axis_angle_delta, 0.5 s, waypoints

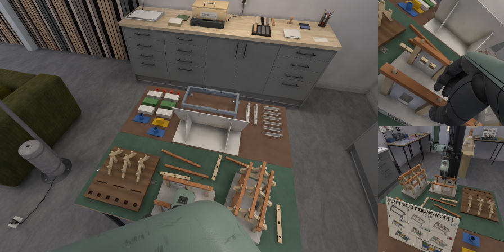R 98 316 115, 0 -1 -100, 56 83 -1, 31, tips 19 30 149, 31 80 150, 8 80 150, -14 48 78. Base. Head 72 50. Camera 54 73 948, 20 61 -76, 95 -31 0

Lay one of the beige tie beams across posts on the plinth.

position: 0.0 0.0 1.8; gripper: 3.0; thumb: 0.0 0.1 0.0; index: 0.0 0.0 0.0; middle: 0.0 0.0 0.0; ring: 0.0 0.0 0.1
base: 0.0 0.0 0.0
head: -0.2 0.0
